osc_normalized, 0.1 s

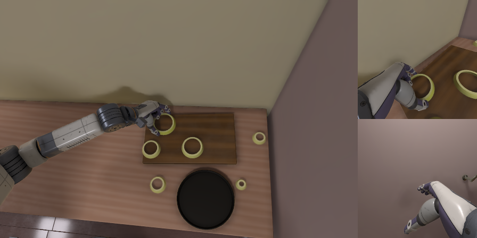R 500 -62 483, 45 89 -8, 89 -44 8, 96, tips 15 -12 123, 21 106 124, 4 106 125, -13 107 122, -28 104 102. L 260 714 30, 40 -7 -91, -18 -98 0, 53, tips 15 -1 124, 15 -92 125, 6 -44 70, -10 -40 62, -21 -39 56. Camera 499 398 858, -20 37 -91, 96 26 -11

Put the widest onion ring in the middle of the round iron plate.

[0.000, 0.000, 0.000, 0.000, 0.000, 0.000, -1.00, 0.000, 0.000, 0.000, 0.000, 0.000, 0.000, 0.000, 0.000, 0.000, 0.000, 0.000, 0.000, 0.000, 0.000, 0.000, 0.000, 0.000, 0.018, 0.000, 0.000, 0.000, 0.22, 0.000, 0.000, 0.000, 0.000, 0.000, 0.000, 0.000, 0.000, -0.008, 0.000, -0.003, -0.009, 0.000, 0.000, 0.000]
